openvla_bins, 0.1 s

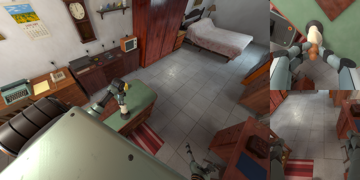R 384 386 534, 59 -20 78, 73 55 -41, 126, tips 0 -75 146, 12 74 147, -12 74 147. L -111 105 790, 1 62 79, 8 -78 62, 11, tips 0 14 146, 12 -15 146, -12 -14 146. Base. Head 30 52. Camera 967, -1 -62 -78

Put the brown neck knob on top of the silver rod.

128 128 128 128 128 128 255 128 128 128 128 128 128 128 128 128 128 128 128 128 128 128 0 128 130 129 128 126 129 128 127 129 128 128 128 128 128
